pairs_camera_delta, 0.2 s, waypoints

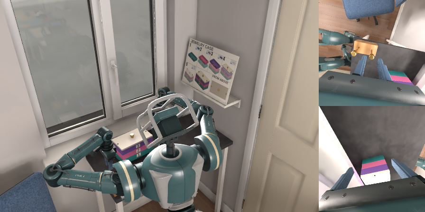R -12 101 1901, -20 91 37, 58 41 -70, 110. L -269 319 1566, 2 86 52, -54 -43 73, 32. Base. Camera 1240, -2 -85 -52

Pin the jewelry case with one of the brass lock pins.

R: position x=+0 y=+0 z=+0 rotation rx=+0.3 ry=+0.4 rz=-0.2 | L: position x=+0 y=+10 z=+5 rotation rx=+0.1 ry=-0.2 rz=-0.1 grip=-2 | base forward=+0 left=+1 turn_left=+0.0
